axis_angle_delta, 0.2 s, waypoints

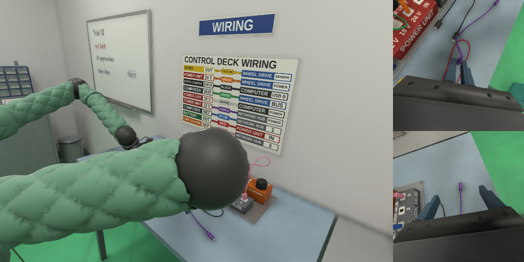R 690 -313 98, 7 -76 -65, -100 -9 0, 93. L 657 -40 83, 30 -58 -76, -89 -46 0, 12. Base. Camera 299 -764 587, 60 73 -34, 78 -62 4

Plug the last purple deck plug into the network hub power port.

right position: 0.4 -5.4 -4.3; rotation: -0.04 -0.09 -0.99 4.9; gripper: 3.9
left position: 0.0 -0.2 0.0; gripper: 0.0
base: 0.0 0.0 -0.1
